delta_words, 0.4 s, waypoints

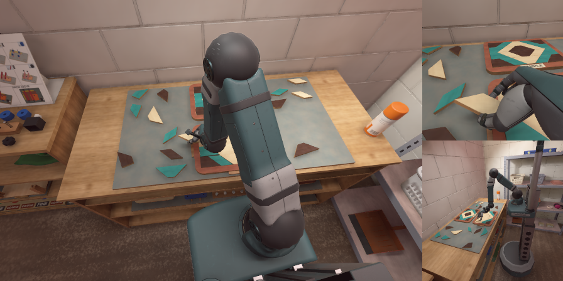R -87 746 492, -62 78 9, 33 16 93, 20, tips 15 23 124, 15 72 125, 6 44 63. Base. Head -13 57. Camera 855, 0 84 54, 100 0 0

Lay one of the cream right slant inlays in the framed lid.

R right 102 down 14 near 12 tipnear 4 cw 12 tipright 1 close 14t501509498i501489498m500500500 B500500500
